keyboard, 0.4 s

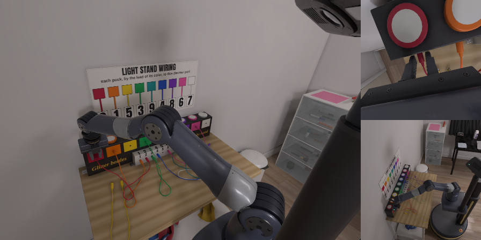R -362 587 669, -15 96 23, 84 0 54, 23. Base. Camera 712, 3 49 87, 100 -5 0

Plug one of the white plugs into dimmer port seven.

> d61 r24 e7 z7
